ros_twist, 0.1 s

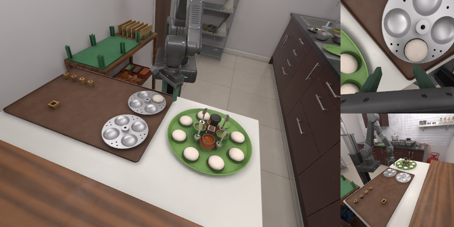R 430 -26 69, 0 1 -100, -77 -64 -1, 66. Base. Camera 1092 -43 552, -74 4 -67, -4 99 10

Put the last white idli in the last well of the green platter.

twist: {linear: {x: -0.061, y: -0.145, z: -0.016}, angular: {x: -0.04, y: 0.01, z: -0.55}}
gripper: {position: 0.066}
cmd_vel: {linear: {x: 0.000, y: 0.000}, angular: {z: 0.00}}
